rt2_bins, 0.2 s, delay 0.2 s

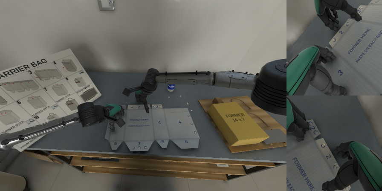R 552 0 35, -18 -15 -97, 86 45 -22, 84, tips 15 -3 124, 21 96 125, 4 97 125, -13 97 121, -27 94 107. L 470 128 15, 2 0 -100, -95 30 -2, 81, tips 15 3 124, 21 -94 126, 4 -92 125, -12 -95 121, -27 -96 107. Base. Head 0 34. Camera 168 -1 493, 71 0 -70, 0 -100 0

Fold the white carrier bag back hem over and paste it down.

0 128 128 128 128 128 128 32 128 128 128 128 128 128 128 128 128 128 128 128 128 128 128 128 128 128 128 128 128 47 128 128 128 128 128 128 128 128 128 128 128 128 128 128 128 128 128 128 128 128
